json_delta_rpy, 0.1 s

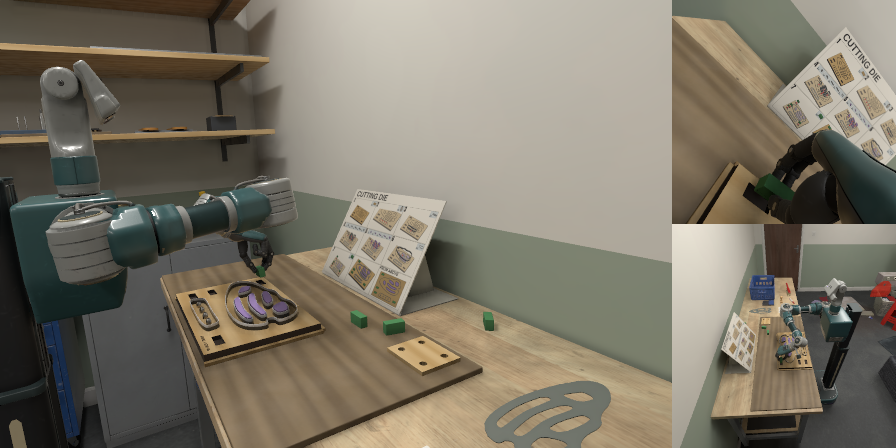R 451 197 79, 13 -13 -98, 99 1 13, 12, tips 15 32 124, 24 59 125, 7 59 125, -10 43 56, -22 42 51. Base. Camera 104 -919 416, 47 86 -19, 87 -48 -5

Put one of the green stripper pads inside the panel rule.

{"arm": {"position": {"x": 0.0, "y": 0.0, "z": -0.7}, "rotation": {"roll": 0.0, "pitch": -0.1, "yaw": -0.2}, "grip": 0.00}}
